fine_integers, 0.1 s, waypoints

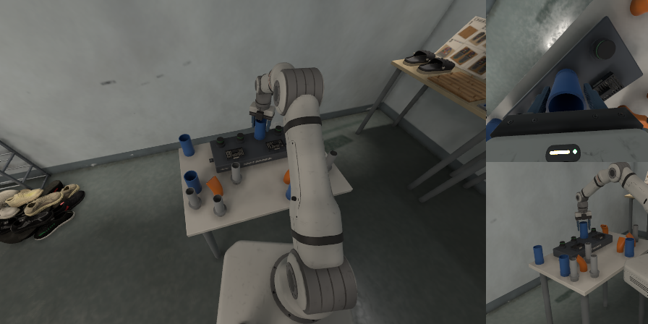R 720 111 125, 0 0 -100, -32 -95 0, 65. Base. Camera -1 155 753, 62 4 -79, 6 -100 0
71996,11057,12548,30988,-5151,-22,6540,0,0,0

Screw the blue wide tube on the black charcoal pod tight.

72006,11077,12586,30904,5551,-36,6540,103,1,0
